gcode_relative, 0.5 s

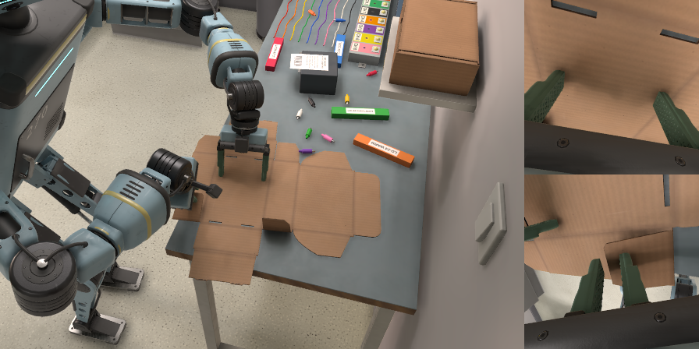R 448 -46 844, 1 45 -89, 6 -89 -45, 20. L 546 62 817, 2 -38 -92, 100 6 0, 100. Base. Camera 752 -746 1760, -12 65 -75, 98 19 0

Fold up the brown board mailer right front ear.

T1 G91 G1 X50.9 Y-80.7 Z30.9 A-12.1 B0.6 C-0.6 S59.7
T2 G91 G1 X0.0 Y0.0 Z0.0 A0.0 B0.0 C0.0 S100.0
